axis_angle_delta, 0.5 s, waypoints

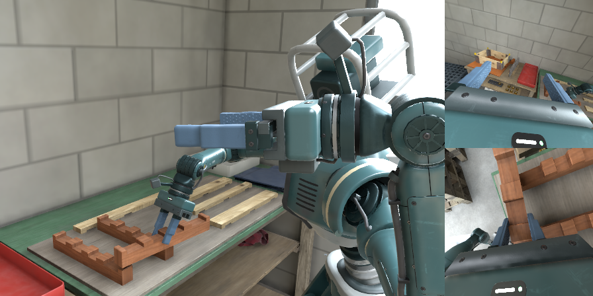R 464 -139 109, 36 33 -87, 67 -74 0, 36. L 372 440 546, 90 -43 -12, -44 -90 -5, 110. Base. Camera 399 865 637, -9 -96 -26, -100 8 4

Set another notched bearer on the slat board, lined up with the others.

right position: 0.5 -11.4 0.4; rotation: -0.01 -0.01 -1.00 33.6; gripper: 2.2
left position: 0.0 0.0 0.0
base: 0.0 0.0 0.0
